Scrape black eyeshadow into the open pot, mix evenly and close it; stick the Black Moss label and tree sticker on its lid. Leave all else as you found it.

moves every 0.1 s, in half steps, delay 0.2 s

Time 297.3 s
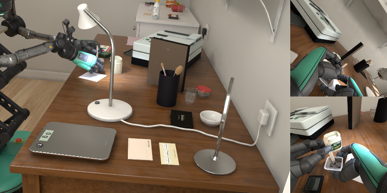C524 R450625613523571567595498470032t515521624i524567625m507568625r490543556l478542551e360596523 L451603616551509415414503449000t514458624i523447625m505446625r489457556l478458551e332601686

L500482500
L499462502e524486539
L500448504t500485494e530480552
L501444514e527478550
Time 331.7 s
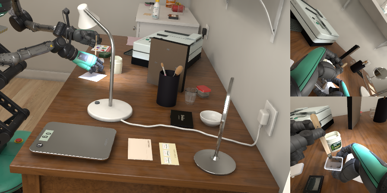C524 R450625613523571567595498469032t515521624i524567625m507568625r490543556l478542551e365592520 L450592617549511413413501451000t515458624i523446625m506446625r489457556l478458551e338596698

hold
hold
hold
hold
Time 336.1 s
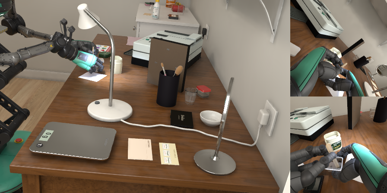C524 R450625613523571567595498469032t515521624i524567625m507568625r490543556l478542551e365592520 L447604614549510413413497451000t515458624i524446625m507446625r489457556l478458551e331599689

L503500488495500497500
L495502488496500502500
L490500494498500503500
L491498504501500503500
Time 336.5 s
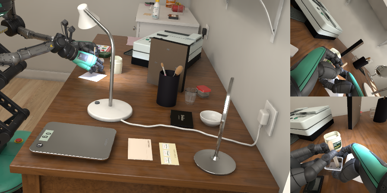C524 R450625613523571567595498469032t515521624i524567625m507568625r490543556l478542551e365592520 L448604613549508413413498451000t515458624i524445625m507446625r489457556l478458551e331601686

L496498511503500502500
L503500511505500499500
L509500508
L509500496499500497500
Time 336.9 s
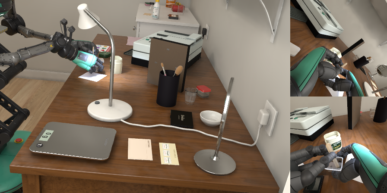C524 R450625613523571567595498469032t515521624i524567625m507568625r490543556l478542551e365592520 L447604614549511413413497451000t515458624i524446625m507446625r489457556l478458551e331600688

L504500489497500498500
L495500488495500501500
L490500494
L491498504501500503500
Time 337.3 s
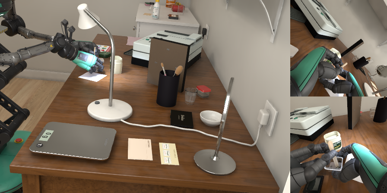C524 R450625613523571567595498469032t515521624i524567625m507568625r490543556l478542551e365592520 L448604613549509413413498451000t515458624i524445625m507446625r489457556l478458551e331600687

L496498511505500503500
L505500512505500499500
L510500506
L509500496499500497500
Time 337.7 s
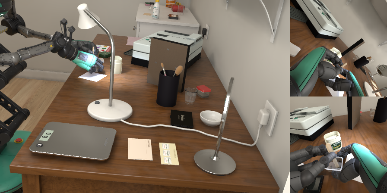C524 R450625613523571567595498469032t515521624i524567625m507568625r490543556l478542551e365592520 L447604614549511413413497451000t515458624i524446625m507446625r489457556l478458551e331600689

L504500489497500498500
L495500488495500501500t501485494i499507498
L488500493497500505500
L491500504501500503500e501492522
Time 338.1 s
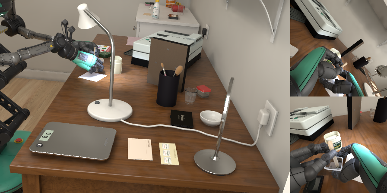C524 R450625613523571567595498469032t515521624i524567625m507568625r490543556l478542551e365592520 L449604613549509413413498451000t515458624i524445625m507446625r489457556l478458551e331600686

L496498511504500500500e506490526
L505498512505500499500e506496513
L512500507502500497500
L509500496498500496500
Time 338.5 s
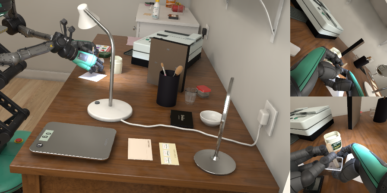C524 R450625613523571567595498469032t515521624i524567625m507568625r490543556l478542551e365592520 L447604614548511413413498451000t515458624i524446625m507446625r489457556l478458551e331599689

L503500488496500500500
L498502487
L496500491497500501500
L495500497
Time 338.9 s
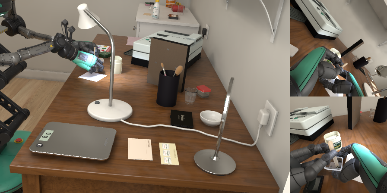C524 R450625613523571567595498469032t515521624i524567625m507568625r490543556l478542551e365592520 L449604613549509413413498451000t515458624i524446625m507446625r489457556l478458551e331600687

L494498503501500503500
L495498509503500502500
L496498514503500502500
L499498513504500500500
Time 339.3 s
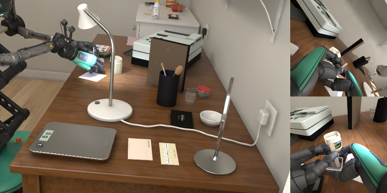C524 R450625613523571567595498469032t515521624i524567625m507568625r490543556l478542551e365592520 L447604613549509413413497451000t515458624i524446625m507446625r489457556l478458551e331600687

L502500508
L502500501
L496500495499500502500
L495500488496500502500
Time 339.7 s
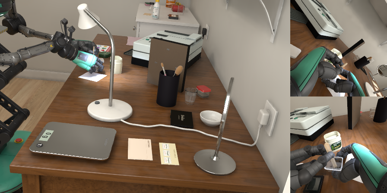C524 R450625613523571567595498469032t515521624i524567625m507568625r490543556l478542551e365592520 L447604615549511413413498451000t515458624i524446625m507446625r489457556l478458551e331599690

L499500486496500500500
L506500490497500498500
L512500500499500495500
L508500509502500497500
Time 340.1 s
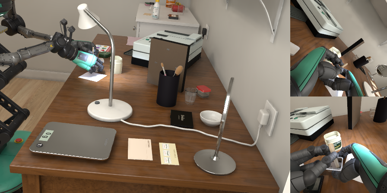C524 R450625613523571566595498469032t515521624i524567625m507568625r490543556l478542551e365592520 L447604613549510413413497451000t515458624i524446625m507446625r489457556l478458551e331600688

L501500514504500500500t502484494m498510496
L494498510503500502500
L488500500500500504500
L492500491498500503500m500508496
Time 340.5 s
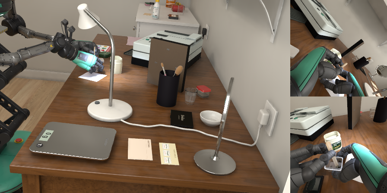C524 R450625613523571567595498469032t515521624i524567625m507568625r490543556l478542551e365592520 L448604614549510413413499451000t515458624i524446625m506446625r489457556l478458551e331600688

L497500485496500500500
L506502490497500498500
L512500500500500496500
L508500509504500498500
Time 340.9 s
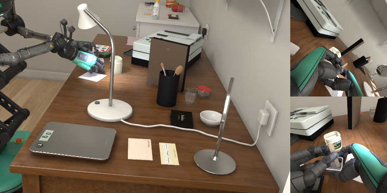C524 R450625613523571567595498469032t515521624i524567625m507568625r490543556l478542551e365592520 L447604613549509413413497451000t515458624i524446625m506446625r489457556l478458551e330600687

L501498514504500500500
L494498510503500502500
L488500500500500504500
L492500491496500502500
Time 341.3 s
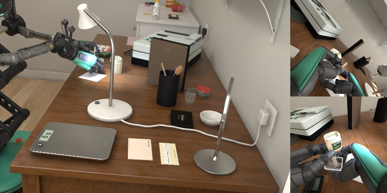C524 R450625613523571567595498469032t515521624i524567625m507568625r490543556l478542551e365592520 L448604615549510413413499451000t515458624i524446626m506447625r489457556l478458551e331600688

L497500485495500501500
Le503502495
hold
L498500499m499510495
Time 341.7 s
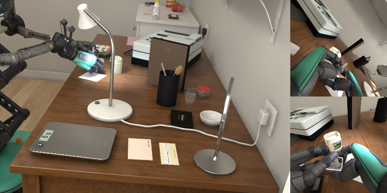C524 R450625613523571567595498469032t515521624i524567625m507568625r490543556l478542551e365592520 L447604613548509413413496451000t515458624i524446625m506446625r489457556l478458551e330600687

hold
hold
hold
L508500502499500497500
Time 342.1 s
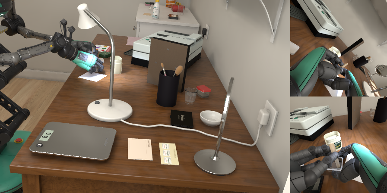C524 R450625613523571567595498469032t515521624i524567625m507568625r490543556l478542551e365592520 L447604613548509413413496451000t515458624i524446625m505446625r489457556l478458551e331600688

L512500503500500496500
L509500508504500498500
L503498515505500499500i498507497m500508496
L494498510503500502500
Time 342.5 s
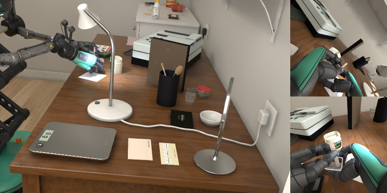C524 R450625613523571567595498469032t515521624i524567625m507568625r490543556l478542551e365592520 L448604613549509413413498451000t515458624i524446626m505447625r489457556l478458551e331601686

L488500500500500504500
L490500490496500502500
L497500485495500501500
L506500490497500498500
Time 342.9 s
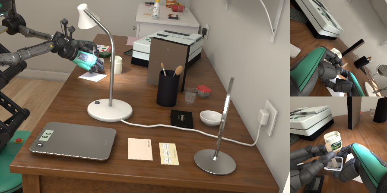C524 R450625613523571566595498469032t515521624i524567625m507568625r490543556l478542551e365592520 L447604615548511413413498451000t515458624i524446625m505446625r489457556l478458551e331599689

L512500500500500496500
L508500509504500498500t501485494
L503498515504500500500
L498496508
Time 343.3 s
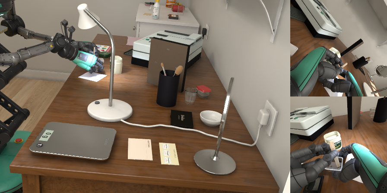C524 R450625613523571567595498469032t515521624i524567625m507568625r490543556l478542551e365592520 L448604613549509413413498451000t515458624i524446625m505446625r489457556l478458551e331601686

L495496497499500502500
hold
hold
hold
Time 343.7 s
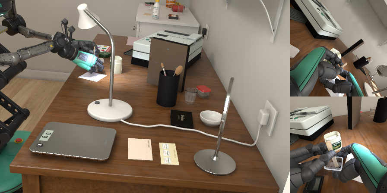C524 R450625613523571567595498469032t515521624i524567625m507568625r490543556l478542551e365592520 L448604614548510413413498451000t515458624i524446625m505447625r489457556l478458551e331600689

hold
hold
hold
hold
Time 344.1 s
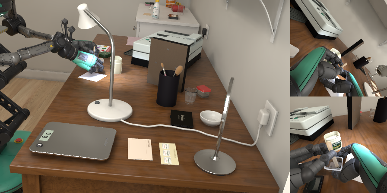C524 R450625613523571567595498469032t515521624i524567625m507568625r490543556l478542551e365592520 L448604614548510413413498451000t515458624i524446625m505446625r489457556l478458551e331600688

hold
hold
hold
hold
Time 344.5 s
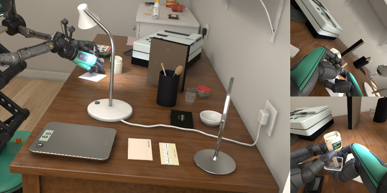C524 R450625613523571567595498469032t515521624i524567625m507568625r490543556l478542551e365592520 L448604614548510413413498451000t515458624i524446625m505446625r489457556l478458551e331600688

hold
hold
hold
hold
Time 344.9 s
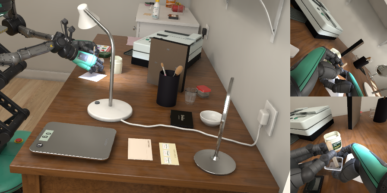C524 R450625613523571567595498469032t515521624i524567625m507568625r490543556l478542551e365592520 L448604614548510413413498451000t515458624i524446625m505446625r489457556l478458551e331600688

hold
hold
hold
hold
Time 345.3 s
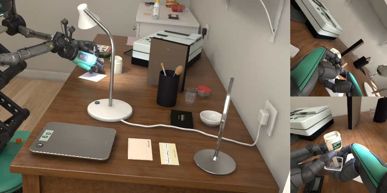C524 R450625613523571567595498469032t515521624i524567625m507568625r490543556l478542551e365592520 L448604614548510413413498451000t515458624i524446625m505446625r489457556l478458551e331600688

hold
hold
hold
Lt500485494i498508497
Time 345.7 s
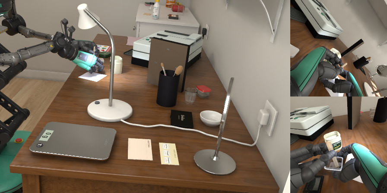C524 R450625613523571567595498469032t515521624i524567625m507568625r490543556l478542551e365592520 L448604614548510413413498451000t515458624i524446625m505446625r489457556l478458551e331600688

hold
hold
hold
hold
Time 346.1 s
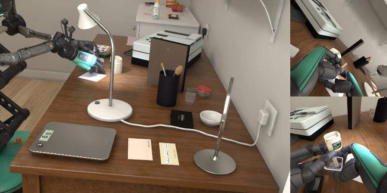C524 R450625613523571567595498469032t515521624i524567625m507568625r490543556l478542551e365592520 L448604614548510413413498451000t514458624i523446625m505447625r489457556l478458551e331600688

hold
hold
hold
hold
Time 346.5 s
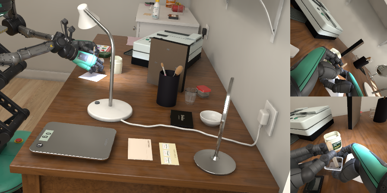C524 R450625613523571567595498469032t515521624i524567625m507568625r490543556l478542551e365592520 L448604614548510413413498451000t514458624i523446625m505447625r489457556l478458551e331600688

hold
hold
hold
hold
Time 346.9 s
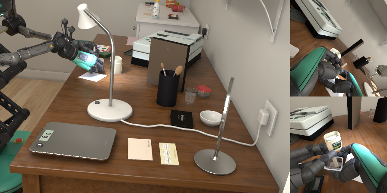C524 R450625613523571567595498469032t515521624i524567625m507568625r490543556l478542551e365592520 L448604614548510413413498451000t514458624i523446625m505447625r489457556l478458551e331600688

hold
hold
hold
L502490501
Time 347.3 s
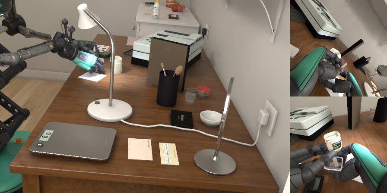C524 R450625613523571567595498469032t515521624i524567625m507568625r490543556l478542551e365592520 L448604614548510413413498451000t514458624i523446625m505447625r489457556l478458551e331600688

L503480502e514492520
L505470503e519488527
L505464507e520488530
L504456514e520484537
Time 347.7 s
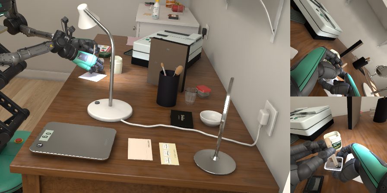C524 R450625613523571567595498469032t515521624i524567625m507568625r490543556l478542551e365592520 L448602614548510413413498451000t514458624i523446625m505447625r489457556l478458551e333599690

L500456523e517478542
L496466539e499472546
L490482554e481468545
L486490564e472468541
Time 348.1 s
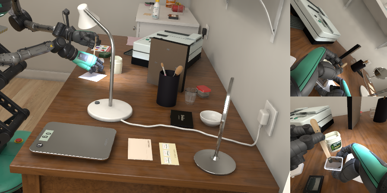C524 R450625613523571567595498469032t515521624i524567625m507568625r490543556l478542551e365592520 L449592618548510413413498451000t514458624i523446625m505447625r489457556l478458551e337595698

L487492559e470470536
L492496534e482482520
Le493494505
hold
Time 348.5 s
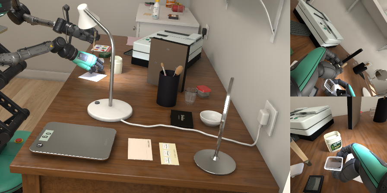C524 R450625613523571567595498469032t515521624i524567625m507568625r490543556l478542551e365592520 L446590631548510413413498451000t514458624i523446625m505447625r489457556l478458551e332588708

hold
hold
Lt500485494i498509496m500509495
hold
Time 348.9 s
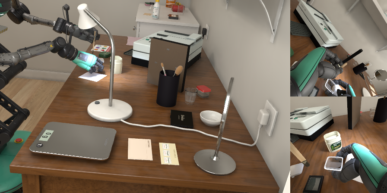C524 R450625613523571567595498469032t515521624i524567625m507568625r490543556l478542551e365592520 L446590631548510413413498451000t514458624i523446625m505447625r489457556l478458551e331587708

hold
hold
Li499507497
hold
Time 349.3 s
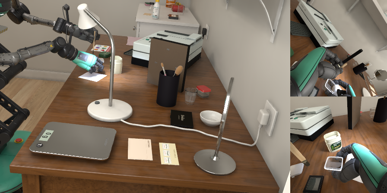C524 R450625613523571567595498469032t515521624i524567625m507568625r490543556l478542551e365592520 L446590631548510413413498451000t514459624i523447625m505447625r489457556l478458551e331587708

hold
hold
hold
hold
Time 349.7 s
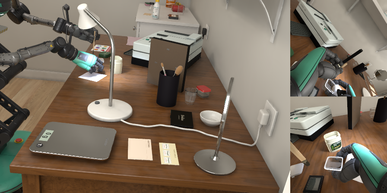C524 R450625613523571567595498469032t515521624i524567625m507568625r490543556l478542551e365592520 L446590631548510413413498451000t514459624i524447625m505447625r489457556l478458551e331587708

hold
hold
hold
hold
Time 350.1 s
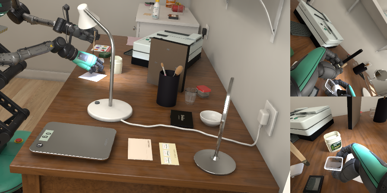C524 R450625613523571567595498469032t515521624i524567625m507568625r490543556l478542551e365592520 L446590631548510413413498451000t514459624i524447625m505447625r489457556l478458551e331587708

hold
hold
hold
hold
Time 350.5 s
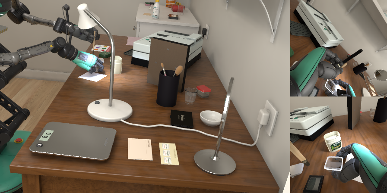C524 R450625613523571567595498469032t515521624i524567625m507568625r490543556l478542551e365592520 L446590631548510413413498451000t514459624i524447625m505447625r489457556l478458551e331587708

hold
hold
hold
hold
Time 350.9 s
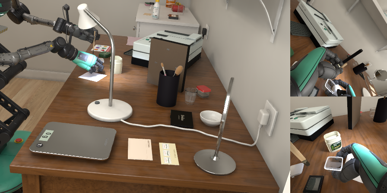C524 R450625613523571567595498469032t515521624i524567625m507568625r490543556l478542551e365592520 L446590631548510413413498451000t514459624i524447625m505447625r489457556l478458551e331587708

hold
hold
hold
hold
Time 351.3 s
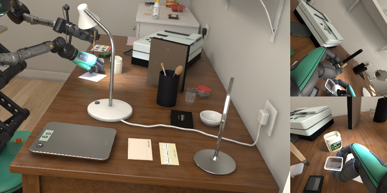C524 R450625613523571567595498469032t515521624i524567625m507568625r490543556l478542551e365592520 L446590631548510413413498451000t514459624i524447625m505447625r489457556l478458551e331587708

hold
hold
hold
hold
